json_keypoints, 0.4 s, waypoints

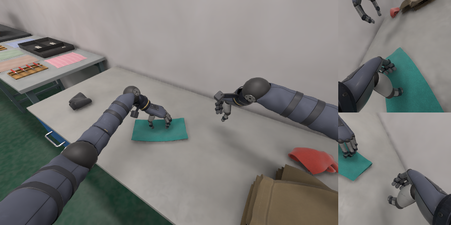R 602 -227 953, 0 0 -100, 99 14 0, 32, tips 15 24 124, 21 70 125, 4 70 125, -13 71 122, -28 73 109. L 644 48 834, 0 -3 -100, -5 100 -3, 56, tips 15 -11 124, 21 -82 126, 4 -83 125, -12 -83 121, -28 -85 109. Base. Head 0 42. Camera 134 0 1388, 74 0 -67, 0 -100 0
{"right": {"points": [601.7, -226.9, 1072.6, 575.9, -230.4, 952.6, 627.2, -223.1, 952.6], "thumb": [15.0, 23.5, 124.0], "index": [20.9, 70.4, 125.4], "middle": [4.1, 70.1, 125.4], "ring": [-12.6, 70.8, 121.6], "little": [-27.6, 72.6, 109.0]}, "left": {"points": [643.8, 51.5, 954.3, 642.0, 85.8, 833.2, 645.9, 9.9, 835.5], "thumb": [15.0, -11.3, 124.3], "index": [20.9, -82.1, 125.5], "middle": [3.9, -82.6, 125.0], "ring": [-12.4, -82.9, 121.4], "little": [-27.7, -84.6, 109.3]}, "base": [0.0, 0.0, 0.000], "head": [-0.001, 0.731]}

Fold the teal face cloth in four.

{"right": {"points": [601.7, -226.8, 1072.6, 575.9, -230.4, 952.7, 627.2, -223.0, 952.6], "thumb": [15.1, 23.7, 124.2], "index": [21.1, 69.7, 125.3], "middle": [4.1, 69.8, 125.6], "ring": [-12.5, 70.4, 121.6], "little": [-27.5, 71.9, 109.0]}, "left": {"points": [642.9, 51.4, 944.7, 641.2, 85.6, 823.6, 645.0, 10.0, 825.9], "thumb": [15.1, -11.7, 124.3], "index": [20.9, -82.3, 125.5], "middle": [4.0, -82.7, 125.0], "ring": [-12.4, -83.1, 121.4], "little": [-27.7, -85.1, 108.7]}}
